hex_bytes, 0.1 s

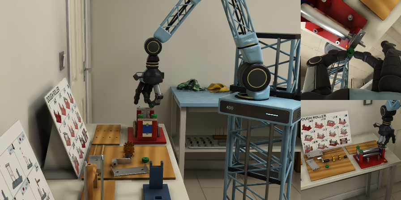R 12 410 1796, -1 100 0, -52 0 85, 16, tips 0 -22 158, 30 96 176, 0 17 161, -30 96 175. Base. Camera 1404, 0 21 98, 100 -2 0

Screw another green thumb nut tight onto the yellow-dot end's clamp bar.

80080080081B801A2FFE9800800800800800800800800800800800800800800800
